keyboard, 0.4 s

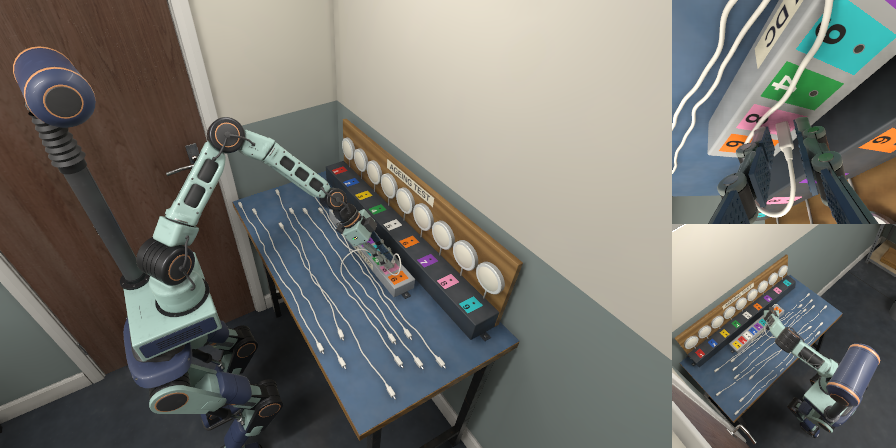R 132 950 890, 61 77 -18, 30 -1 95, 23. Base. Camera 1024, -3 66 75, 100 4 0

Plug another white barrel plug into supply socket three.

> a5 r6 w1
